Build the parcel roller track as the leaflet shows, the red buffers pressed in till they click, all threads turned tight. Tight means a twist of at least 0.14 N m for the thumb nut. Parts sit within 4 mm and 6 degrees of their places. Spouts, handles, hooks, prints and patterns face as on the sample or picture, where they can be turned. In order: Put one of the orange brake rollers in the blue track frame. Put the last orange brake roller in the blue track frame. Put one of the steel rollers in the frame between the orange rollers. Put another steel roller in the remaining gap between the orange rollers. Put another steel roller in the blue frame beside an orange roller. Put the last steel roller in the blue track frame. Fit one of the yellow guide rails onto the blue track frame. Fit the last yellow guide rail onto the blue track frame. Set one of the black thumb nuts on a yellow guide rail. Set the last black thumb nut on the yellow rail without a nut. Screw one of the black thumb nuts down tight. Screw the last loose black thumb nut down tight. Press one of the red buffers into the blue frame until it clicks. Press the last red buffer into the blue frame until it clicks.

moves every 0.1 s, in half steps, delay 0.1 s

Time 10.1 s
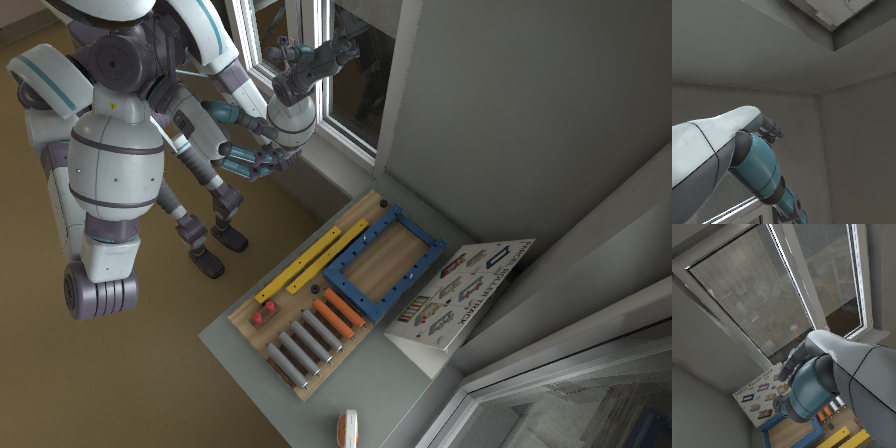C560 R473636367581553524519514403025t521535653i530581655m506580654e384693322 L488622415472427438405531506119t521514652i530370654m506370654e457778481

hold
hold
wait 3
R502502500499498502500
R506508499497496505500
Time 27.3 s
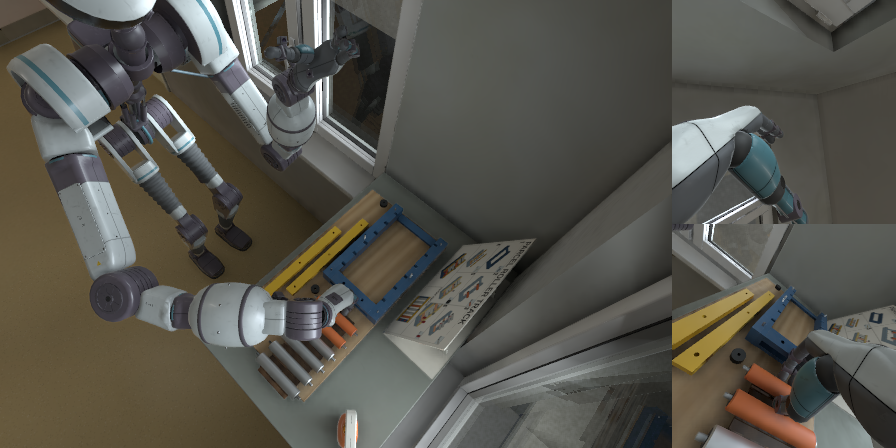C560 R504773333504600492570503571025t521536653i530581654m505581654e377731332 L488622415472427438405531506119t521514652i530370654m506370654e458778481

hold
Rt500501500i500497500m500497500
Rt500499500i500496500m501500500
Rt500501500i499500500
Rt501509498i499497499m500499499
Rt502517496i500493498m500495499
Rt502521494i500488496m500494498
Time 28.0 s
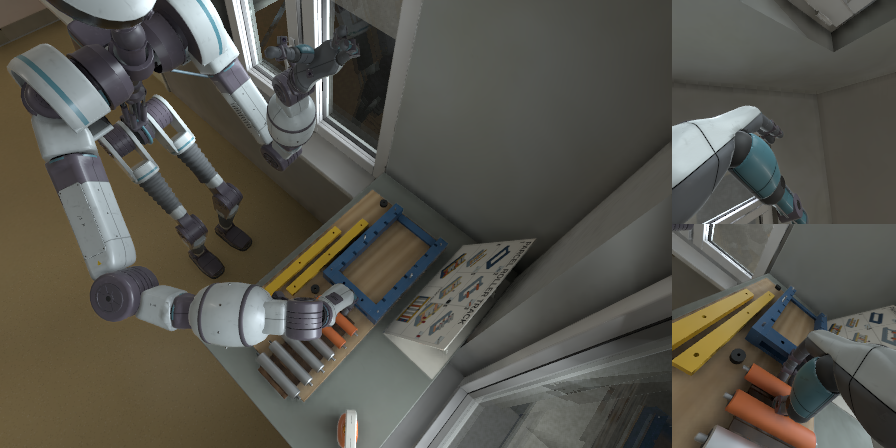C560 R505773333504600492570503571024t521536653i529580654m506581654e377731332 L488622415472427438405531506119t521514652i530370654m506370654e458778481

Rm500494498
Ri500488496m500493497
Rm500493498
Rm500494498
hold
R500498502
R500494502e499490494
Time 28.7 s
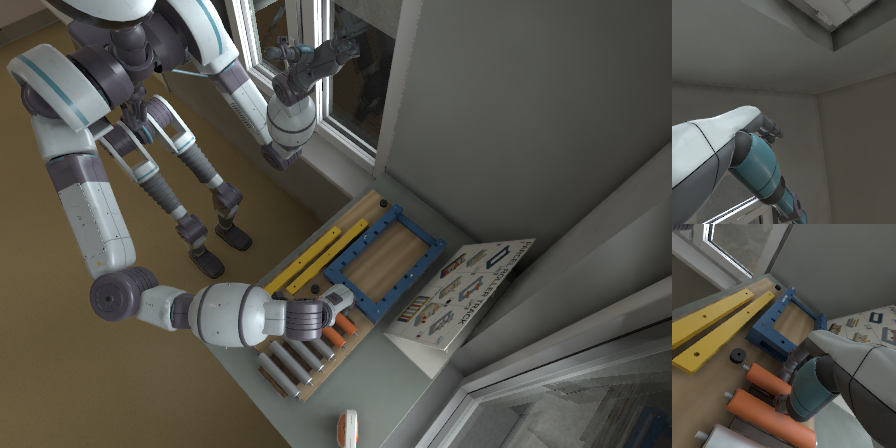C560 R505774333504600492570503571022t521537653i530579654m506580654e377731332 L488622415472427438405531506119t521514652i530370654m506370654e458778481

R500488500e499488494
R502474500
R500460502
R503438505498498500500
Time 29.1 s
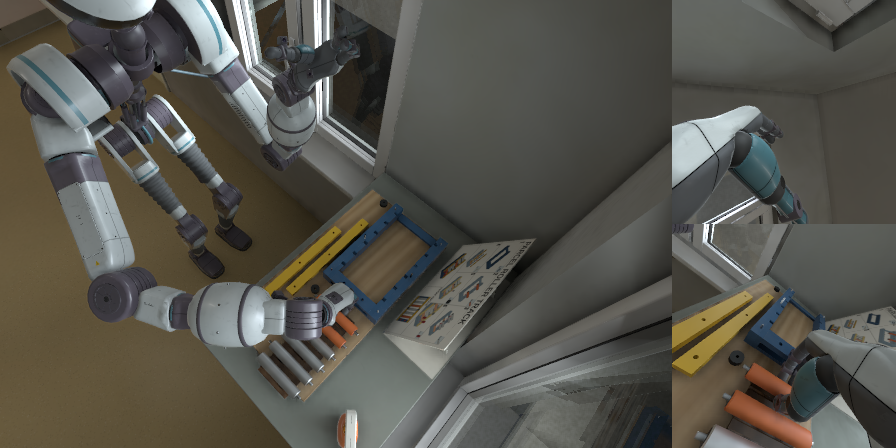C560 R505770333504600492570503571022t521537653i530579654m506580654e377729331 L488622415472427438405531506119t521514652i530370654m506370654e457778481

R509420510497500503500
R528422530492500508500
R552448559486500516500
R570476581480500520500
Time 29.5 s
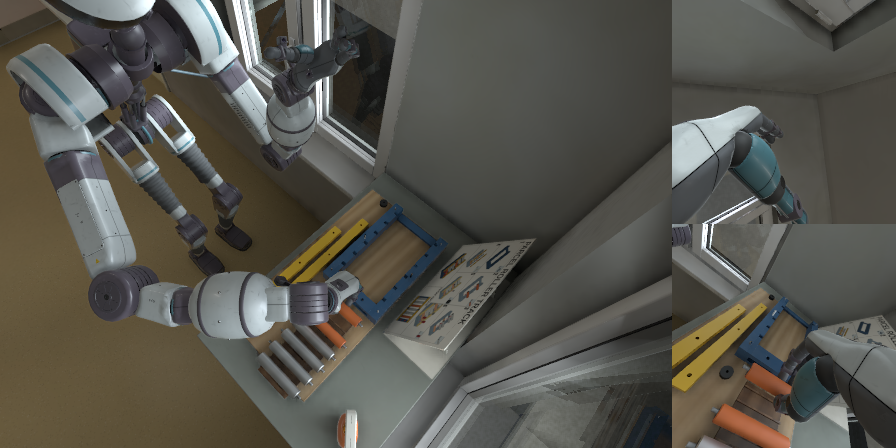C560 R509755338499599487570510571022t521537653i530579654m506580654e386721331 L487622415472427438405531506119t521514652i530370654m506370654e457778481

R579492589477502522500e610454544
R570504581479502522500e604458550
R559512567482502517500e587470550
R539524546488500511500e558488541
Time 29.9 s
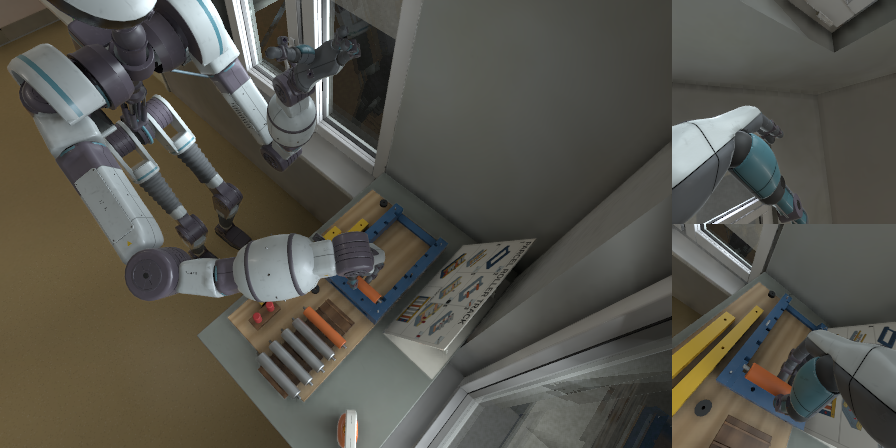C560 R522755353485595474567529568022t521537653i530579654m506580654e403715338 L488622415472427438405531506119t521514652i530370654m506370654e457778481

R521528524
R506526507498500500500
R500522500
R500512500
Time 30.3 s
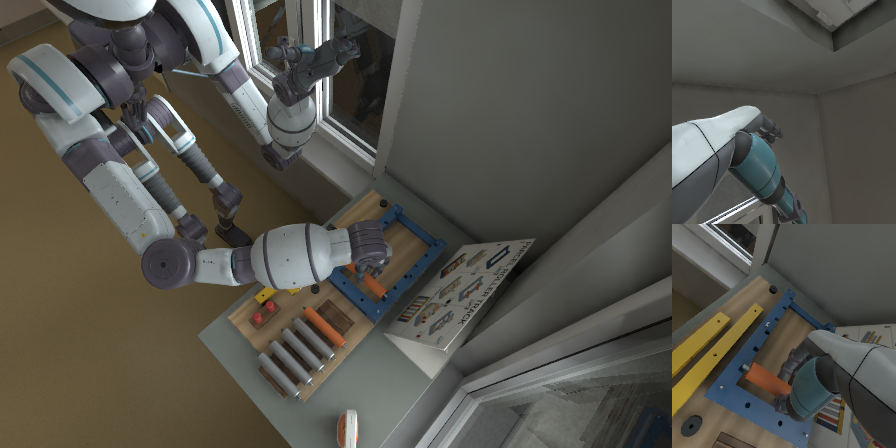C560 R526761357481594470567534566022t521537653i530579654m506580654e410714344 L488622415472427438405531506119t521514652i530370654m506370654e457778481

hold
hold
hold
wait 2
R498508500
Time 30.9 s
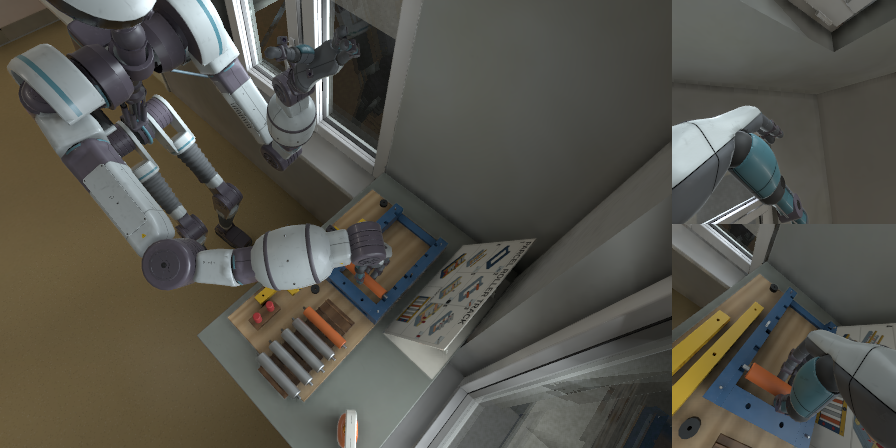C560 R526762357482594470567534566022t521537653i530579654m506580654e410715344 L488622415472427438405531506119t521514652i530370654m506370654e457778481

R496516501
R496522501
R498522500
R500522500
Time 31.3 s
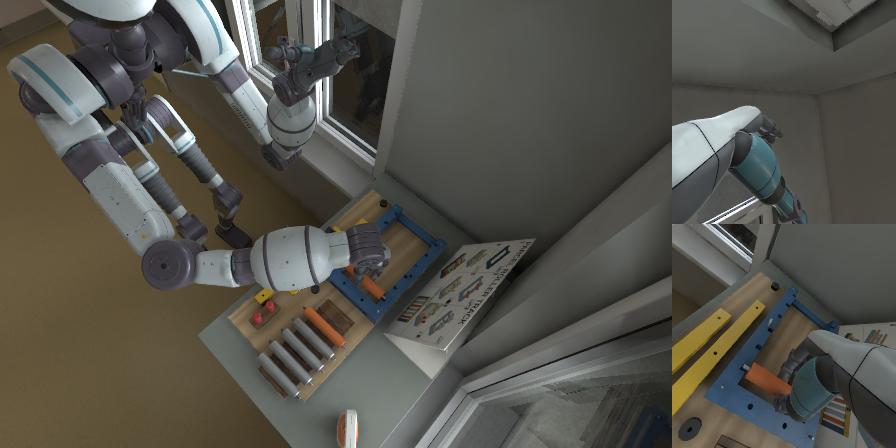C560 R525764357482594470567534566022t521537653i530579654m506580654e410716344 L488622415472427438405531506119t521514652i530370654m506370654e457778481

R500518500
R500510500
hold
hold
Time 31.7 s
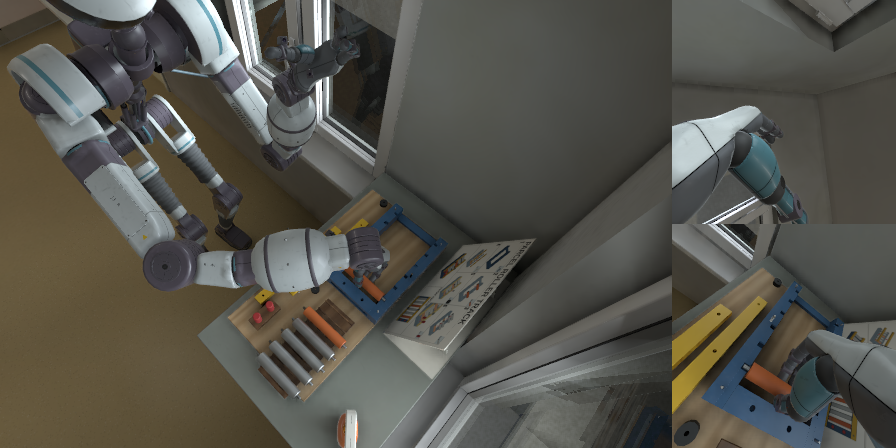C560 R525768357482594470567534566022t521537653i530579654m506580654e409718345 L488622415472427438405531506119t521514652i530370654m506370654e457778481

hold
Rt501514496i499491497m500495498
R500498500t500505499i500497499m500498499
Rt500499500i501500500m500501500
R500494500i501500500
